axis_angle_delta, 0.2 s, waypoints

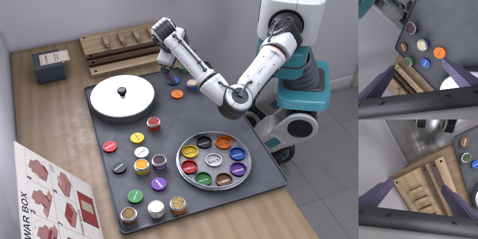R 514 -107 253, 0 0 -100, 0 100 0, 128. L 396 265 149, -4 -54 -84, 17 83 -54, 128. Base. Camera 100 1378 983, 19 -69 -69, -97 -25 -1

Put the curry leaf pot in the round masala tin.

right position: 0.0 0.0 0.0; rotation: 0.87 0.49 -0.04 0.1
left position: 0.7 -4.4 -0.4; rotation: 0.60 0.80 0.07 4.0
base: 0.0 0.0 0.0
